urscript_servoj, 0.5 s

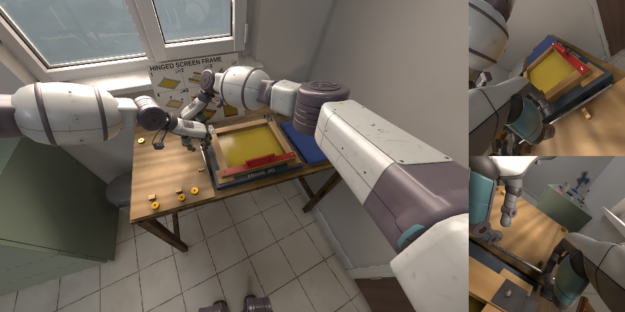R joints 96 11 -92 52 116 -61 -73, 814 98 25, 0 0 -100, -19 98 0, 0, tips 25 46 133, 29 67 135, 9 55 79. L joints 113 45 -116 107 87 -28 -20, 669 79 72, 15 3 -99, -22 98 0, 21, tips 21 -38 154, 34 -78 155, 10 -79 155. Torso joints 486. Base. Head -8 54. Camera 185 -10 641, 59 -8 -80, -13 -99 0
servoj([1.6720, 0.1997, -1.5971, 0.9067, 2.0272, -1.0574, -1.2715]) # right
rq_move(255) # right
set_thumb([0.025, 0.046, 0.133]) # right
set_index([0.029, 0.067, 0.135]) # right
set_middle([0.009, 0.055, 0.079]) # right
servoj([1.9677, 0.7940, -2.0166, 1.8636, 1.5148, -0.4895, -0.3561]) # left
rq_move(211) # left
set_thumb([0.021, -0.038, 0.154]) # left
set_index([0.034, -0.078, 0.155]) # left
set_middle([0.010, -0.079, 0.155]) # left
set_torso([0.486])
set_base([0.000, 0.000, 0.0000])
set_head([-0.1344, 0.9353])

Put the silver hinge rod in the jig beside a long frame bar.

servoj([1.6971, 0.2336, -1.5933, 0.9960, 2.0034, -1.0278, -1.2447]) # right
set_thumb([0.025, 0.053, 0.130]) # right
set_index([0.030, 0.059, 0.130]) # right
set_middle([0.009, 0.056, 0.079]) # right
rq_move(210) # left
set_index([0.033, -0.078, 0.155]) # left
set_head([-0.1334, 0.9352])
